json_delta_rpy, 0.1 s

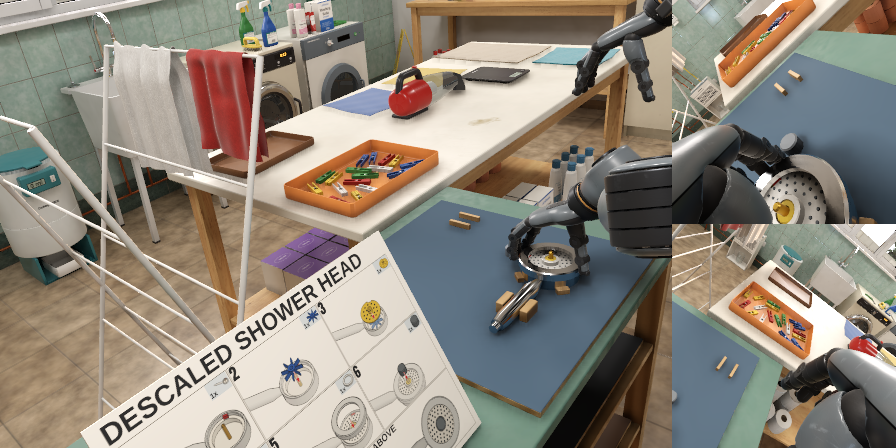R 504 11 314, 0 0 -100, 100 0 0, 96, tips 17 -13 122, 29 106 123, 6 107 125, -18 107 121. L 511 174 52, 2 3 -100, -100 -2 -2, 96, tips 17 14 121, 29 -109 122, 6 -108 124, -18 -102 121. Base. Camera 40 1001 633, 71 -54 -46, -65 -75 -13

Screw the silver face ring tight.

{"left": {"position": {"x": 0.4, "y": -0.3, "z": 0.0}, "rotation": {"roll": 0.2, "pitch": 0.2, "yaw": -10.2}, "grip": 0.95}}
